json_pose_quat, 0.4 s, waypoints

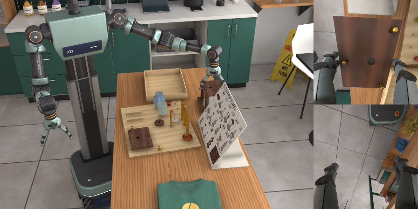R 458 -274 116, 0 0 -100, 0 100 0, 126, tips 0 -75 146, 12 74 147, -12 74 147. L 427 703 156, 0 0 -100, -35 -94 0, 126, tips 0 74 146, 12 -72 147, -12 -72 147. Base. Camera 1953 -313 1230, -77 32 -55, 41 91 -4
{"right": {"position": [0.458, -0.274, 0.116], "rotation": [0.001, 0.000, -1.000, 0.000], "gripper": 0.126, "thumb": [0.000, -0.075, 0.146], "index": [0.012, 0.074, 0.147], "middle": [-0.012, 0.074, 0.147]}, "left": {"position": [0.427, 0.703, 0.156], "rotation": [0.000, -0.984, 0.176, 0.000], "gripper": 0.126, "thumb": [0.000, 0.074, 0.146], "index": [0.012, -0.072, 0.147], "middle": [-0.012, -0.072, 0.147]}, "base": [0.000, 0.000, 0.000]}

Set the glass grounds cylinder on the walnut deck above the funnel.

{"right": {"position": [0.457, -0.274, 0.116]}, "left": {"position": [0.427, 0.703, 0.173], "rotation": [0.001, -0.984, 0.176, 0.000], "thumb": [0.000, 0.075, 0.146], "index": [0.012, -0.073, 0.147], "middle": [-0.012, -0.073, 0.147]}}
